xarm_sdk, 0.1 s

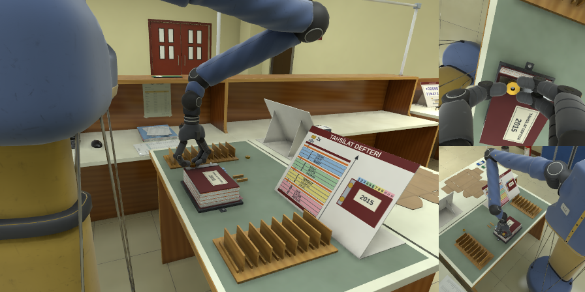R 370 -405 890, 0 0 -100, 49 -87 0, 16, tips 0 -20 158, 15 18 160, -15 19 160. Base. Camera -664 -379 1333, 94 -12 -33, -12 -99 3
arm.set_servo_cartesian([370.4, -405.0, 889.8, 180.0, 0.1, 29.2])
arm.set_gripper_position(90)
arm.move_thumb(0.0, -20.2, 158.3)
arm.move_index(15.2, 17.8, 159.8)
arm.move_middle(-15.2, 19.1, 160.2)
base.move(0.0, 0.0, 0.0)

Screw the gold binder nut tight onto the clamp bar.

arm.set_servo_cartesian([370.7, -405.2, 889.3, 180.1, 0.1, 24.4])
arm.move_thumb(0.0, -22.6, 158.2)
arm.move_index(15.2, 12.8, 159.8)
